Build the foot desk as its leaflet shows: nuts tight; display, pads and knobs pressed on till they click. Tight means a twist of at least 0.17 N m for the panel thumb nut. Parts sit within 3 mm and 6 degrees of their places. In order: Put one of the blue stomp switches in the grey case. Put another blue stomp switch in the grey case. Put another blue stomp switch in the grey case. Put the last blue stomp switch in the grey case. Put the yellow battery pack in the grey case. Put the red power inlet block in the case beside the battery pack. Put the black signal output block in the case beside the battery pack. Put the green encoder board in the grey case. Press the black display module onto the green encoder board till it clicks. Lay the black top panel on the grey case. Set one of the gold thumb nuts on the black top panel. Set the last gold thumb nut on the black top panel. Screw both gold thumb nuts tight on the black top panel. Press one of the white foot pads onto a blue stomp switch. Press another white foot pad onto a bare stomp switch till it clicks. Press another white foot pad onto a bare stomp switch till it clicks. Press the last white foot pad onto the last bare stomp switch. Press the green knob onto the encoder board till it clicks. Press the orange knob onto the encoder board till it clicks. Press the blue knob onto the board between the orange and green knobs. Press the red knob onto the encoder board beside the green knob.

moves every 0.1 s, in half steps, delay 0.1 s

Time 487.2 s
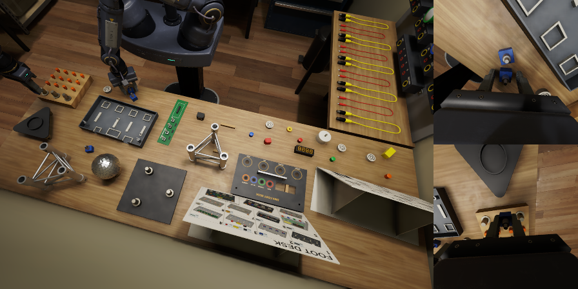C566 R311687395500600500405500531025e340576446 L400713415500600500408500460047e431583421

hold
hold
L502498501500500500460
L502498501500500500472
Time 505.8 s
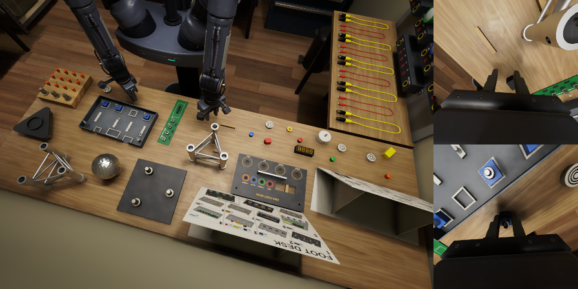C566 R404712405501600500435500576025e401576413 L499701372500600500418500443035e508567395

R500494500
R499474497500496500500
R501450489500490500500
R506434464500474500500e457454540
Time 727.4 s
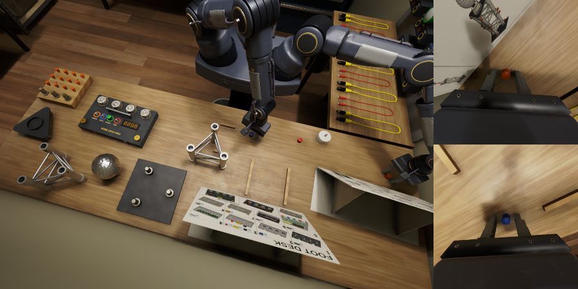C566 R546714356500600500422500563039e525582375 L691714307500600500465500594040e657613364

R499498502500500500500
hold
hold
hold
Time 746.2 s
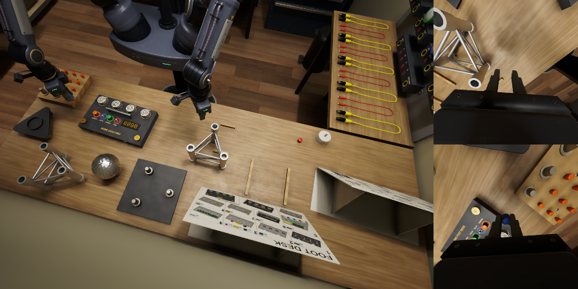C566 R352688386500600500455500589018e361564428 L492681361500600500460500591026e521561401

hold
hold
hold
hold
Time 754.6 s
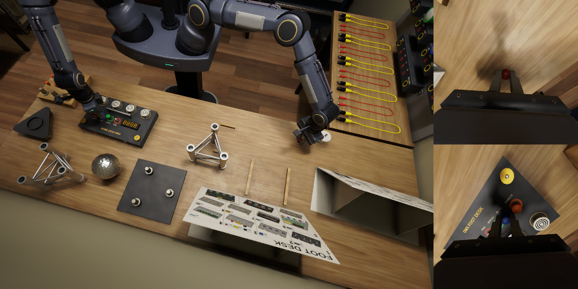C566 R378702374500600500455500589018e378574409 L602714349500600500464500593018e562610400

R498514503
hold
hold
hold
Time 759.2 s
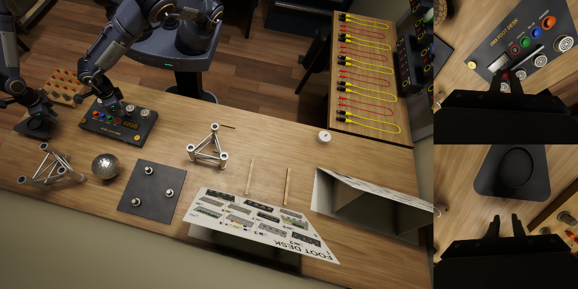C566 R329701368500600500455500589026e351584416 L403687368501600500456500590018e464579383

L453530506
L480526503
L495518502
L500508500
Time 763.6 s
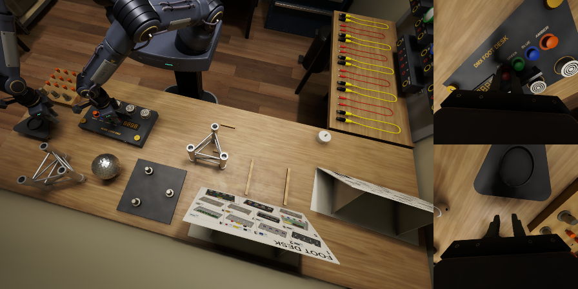C566 R330701368500600500455500589026e351584416 L394704369501600500455500589018e450593382

L502490501
L502486501
L502488501
L502492501
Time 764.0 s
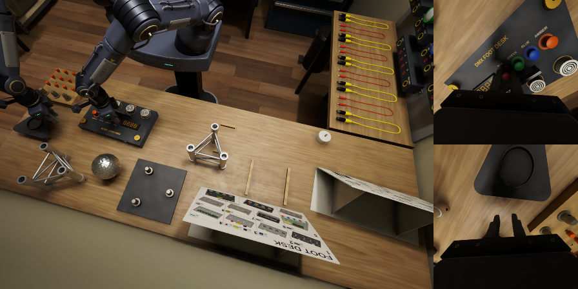C566 R330701368500600500455500589026e351583416 L394702369501600500455500589018e451592382

L502494501
L502494501
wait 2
L502504501
L502512501
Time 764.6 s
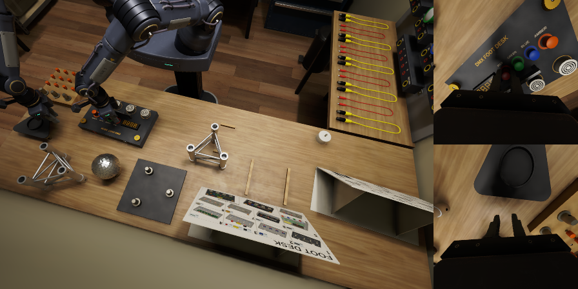C566 R330701368500600500455500589026e351583416 L394702369501600500455500589018e451592382

L503512502
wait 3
L503500502500500500510
L503500502500500500509
hold
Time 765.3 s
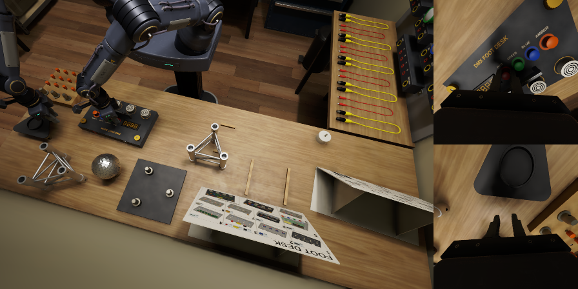C566 R330701368500600500455500589026e351583416 L394704369500600500455500589018e450592382

hold
L502496501
L502478501
L502456501e519480499
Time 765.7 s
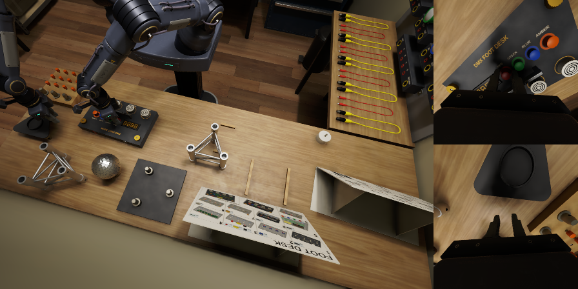C566 R330701368500600500455500589026e351583416 L394704369501600500455500589027e451592382

L506432501
L515418502
L536414506
L556422511
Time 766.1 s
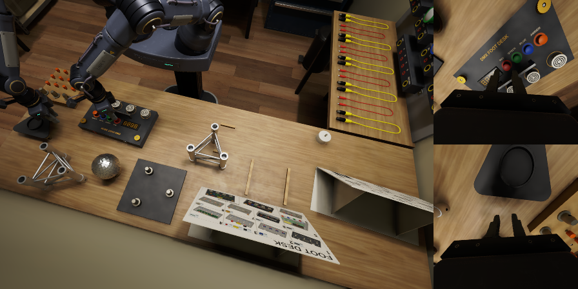C566 R330701368500600500455500589026e351583416 L395692369500600500455500589027e456585383

L565432511
L563442510
L552456509
L540466506
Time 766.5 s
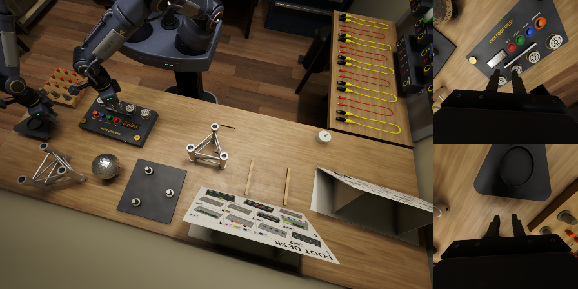C566 R330701368500600500455500589026e351583416 L407677371500600500455500589027e468572387

L527478506
L517486503
hold
hold
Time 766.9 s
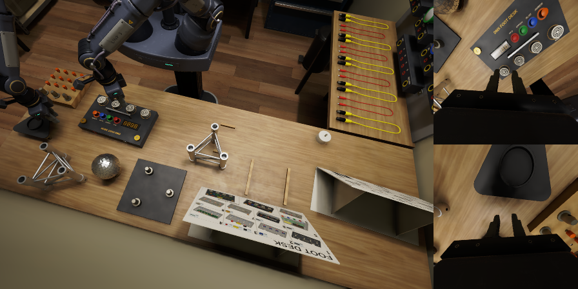C566 R330701368500600500455500589026e351583416 L413672371500600500455500589027e474568388

hold
hold
hold
hold
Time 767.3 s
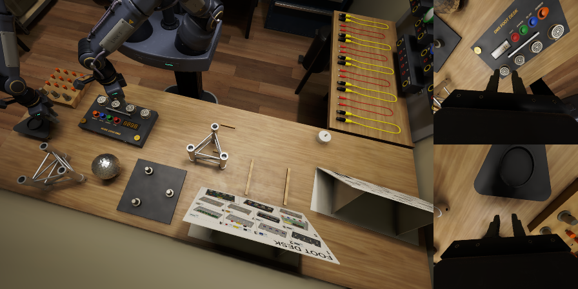C566 R330701368500600500455500589026e351583416 L413672371501600500455500589027e474568389

hold
hold
hold
hold
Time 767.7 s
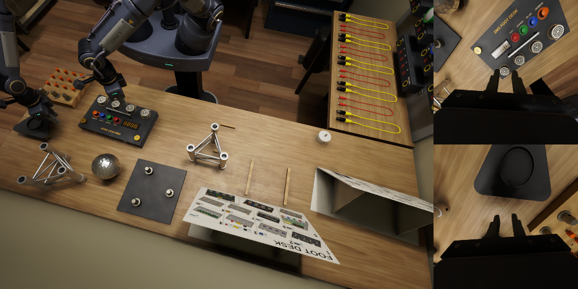C566 R330701368500600500455500589026e351583416 L413672371501600500455500589027e474568389

done
